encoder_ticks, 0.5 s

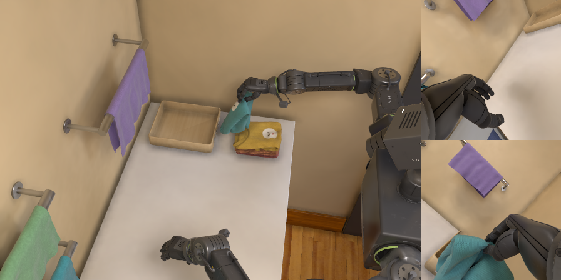R joints 123 99 -125 112 54 -22 33, 528 -454 1034, 57 3 -82, 82 4 57, 0, tips 11 30 104, 18 40 105, 3 41 106, -11 38 102, -23 40 91. L joints 98 46 -101 99 69 -49 40, 603 151 982, 7 -2 -100, -92 38 -7, 41, tips 13 -13 105, 18 -66 105, 3 -66 105, -11 -66 102, -23 -68 92. Torso joints 696. Base. Camera 410 707 2121, 13 -65 -75, -98 -19 0
3450,3177,629,3320,2661,1802,2418,0,11,30,104,18,40,105,3,41,106,-11,38,102,-23,40,91,3163,2576,894,3172,2835,1487,2503,41,13,-13,105,18,-66,105,3,-66,105,-11,-66,102,-23,-68,92,696,0,0,2048

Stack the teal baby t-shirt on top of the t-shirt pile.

3471,3274,545,3368,2401,1897,2588,0,18,62,87,15,21,94,5,29,99,-11,39,102,-23,40,92,3163,2576,895,3172,2836,1487,2503,41,13,-13,105,17,-66,106,3,-65,105,-11,-65,103,-23,-68,92,696,0,0,2048
